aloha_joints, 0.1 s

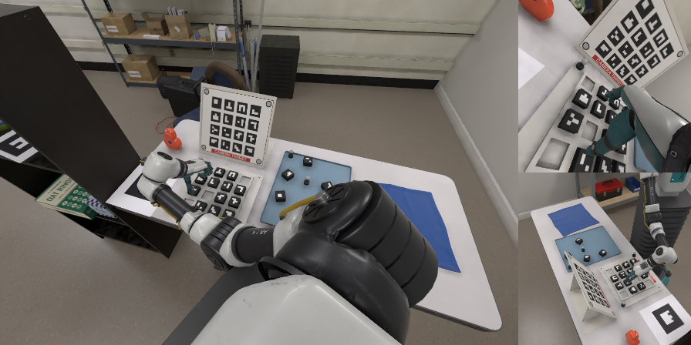R joints 31 -7 62 -45 -92 71, 519 -277 87, -18 -5 -98, 29 -96 0, 96, tips 15 -12 123, 23 106 124, 6 103 126, -10 40 66, -21 39 60. Torso joints 415. Base. Head -50 51. Camera 44 -61 732, 40 -48 -78, -77 -64 1
[0.536, -0.123, 1.088, -0.778, -1.612, 1.245, 1.00, 0.015, -0.012, 0.123, 0.023, 0.106, 0.124, 0.006, 0.103, 0.126, -0.010, 0.040, 0.066, -0.021, 0.039, 0.060, 0.415, 0.000, 0.000, 0.000, -0.874, 0.891]

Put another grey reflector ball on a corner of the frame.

[0.535, -0.123, 1.088, -0.778, -1.612, 1.245, 1.00, 0.016, -0.012, 0.123, 0.023, 0.106, 0.124, 0.007, 0.107, 0.125, -0.010, 0.040, 0.065, -0.021, 0.039, 0.060, 0.415, 0.000, 0.000, 0.000, -0.874, 0.891]
